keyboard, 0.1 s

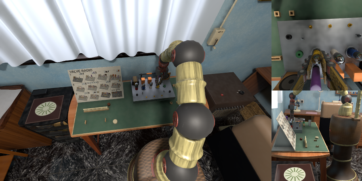R 205 831 670, 0 100 0, -99 0 -12, 23. Base. Camera 959, 0 82 57, 100 0 0

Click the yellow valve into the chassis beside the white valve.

> f3 x8
